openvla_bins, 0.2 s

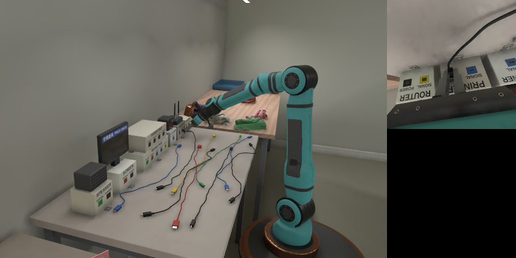R -39 1 1766, -70 59 40, -28 29 -91, 11. Camera 602, 4 -95 -31

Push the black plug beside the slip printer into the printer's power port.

125 128 129 128 128 128 0
